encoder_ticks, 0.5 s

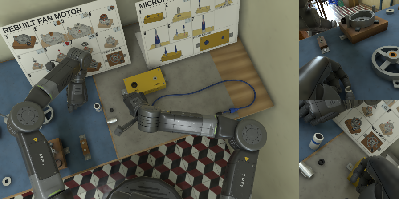R joints 104 13 -88 104 62 -71 59, 476 104 867, 0 0 -100, 80 60 0, 18, tips 17 24 106, 17 71 108, 6 44 74, -10 40 66, -21 39 59. L joints 112 35 -127 62 121 -112 -132, 483 374 807, -15 40 -90, 94 34 0, 1, tips 18 -34 106, 19 -57 107, 6 -43 70, -10 -40 62, -21 -39 56. Torso joints 168. Base. Camera 200 4 1876, 31 4 -95, 14 -99 0
3227,2192,1041,3232,2752,1244,2724,18,17,24,106,17,71,108,6,44,74,-10,40,66,-21,39,59,3326,2444,603,2758,3430,778,551,1,18,-34,106,19,-57,107,6,-43,70,-10,-40,62,-21,-39,56,168,0,0,2048

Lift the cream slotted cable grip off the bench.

3205,2199,1051,3240,2738,1264,2758,15,17,27,105,17,67,107,6,44,73,-10,40,65,-21,39,59,3346,2447,604,2764,3435,761,556,0,19,-43,102,20,-47,103,6,-43,65,-9,-41,57,-21,-40,53,168,0,0,2048
